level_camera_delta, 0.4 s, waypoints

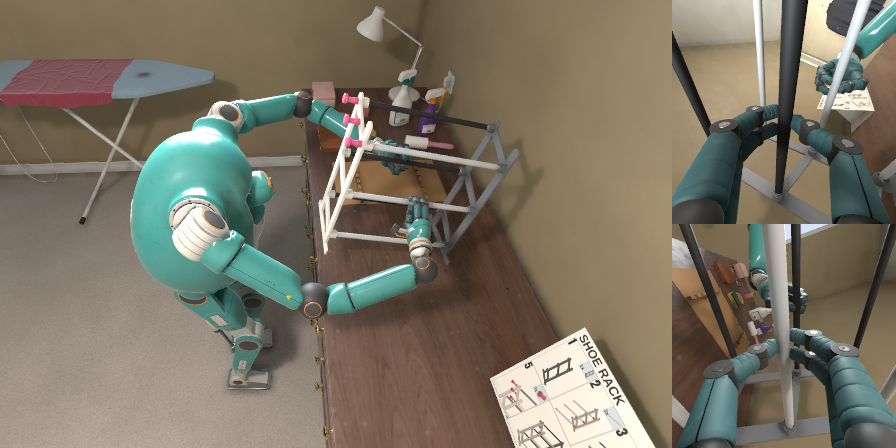R 261 816 871, 0 -6 100, 25 -97 -5, 8, tips 0 -14 144, 12 12 146, -12 12 146. L 251 778 1024, 38 -36 -85, -17 88 -44, 9, tips 0 14 145, 12 -11 146, -12 -12 147. Base. Camera 1105, 3 72 69, 100 -4 0

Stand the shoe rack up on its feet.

R500539499504499476492t500536476i500469482m500471483 L493539500503500476491t500462475i500531481m500532481 B500500500
